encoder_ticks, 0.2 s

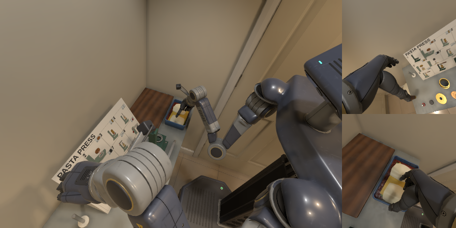R joints -41 30 60 116 -42 -105 61, 427 -303 881, 32 28 -91, -6 -95 -31, 57, tips 15 -2 125, 15 96 126, 6 43 74, -10 40 66, -21 39 59. L joints 50 95 -45 84 69 -103 25, 537 293 1186, 0 0 -100, -100 0 0, 96, tips 15 12 123, 21 -106 124, 4 -106 125, -13 -107 122, -28 -104 102. Torso joints 548. Base. Camera 387 378 1603, 8 -66 -74, -96 -26 12
1586,2392,2730,3371,1572,859,2742,57,15,-2,125,15,96,126,6,43,74,-10,40,66,-21,39,59,2616,3130,1538,3004,2835,876,2337,96,15,12,123,21,-106,124,4,-106,125,-13,-107,122,-28,-104,102,548,0,0,2048

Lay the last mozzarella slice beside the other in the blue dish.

1602,2470,2680,3368,1462,845,2693,57,15,-2,124,14,95,126,6,43,74,-10,40,66,-22,39,59,2616,3130,1538,3004,2835,876,2336,96,15,12,123,21,-106,124,4,-106,125,-13,-107,122,-28,-104,102,548,0,0,2048
